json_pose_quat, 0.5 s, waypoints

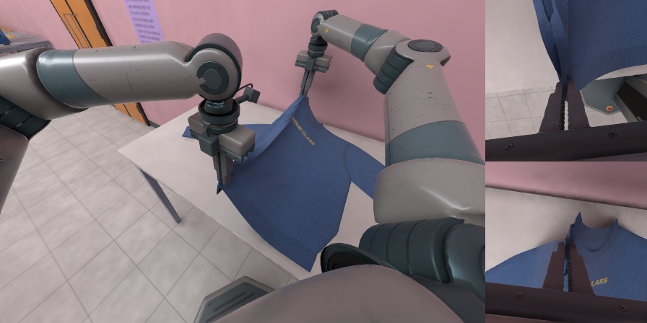R 709 -611 973, 9 -5 -99, -85 -52 -5, 7. L 387 -99 973, 5 3 -100, -85 -52 -6, 6. Base. Head -24 46. Camera 130 -36 1303, 63 -28 -72, -41 -91 0
{"right": {"position": [0.709, -0.611, 0.973], "rotation": [0.002, 0.871, -0.489, 0.053], "gripper": 0.007}, "left": {"position": [0.387, -0.099, 0.973], "rotation": [0.024, -0.872, 0.489, -0.014], "gripper": 0.006}, "base": [0.000, 0.000, 0.000], "head": [-0.421, 0.798]}

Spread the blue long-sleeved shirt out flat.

{"right": {"position": [0.717, -0.592, 1.049], "rotation": [-0.027, 0.865, -0.491, 0.098]}, "left": {"position": [0.395, -0.081, 1.047], "rotation": [0.066, -0.869, 0.488, -0.035]}}
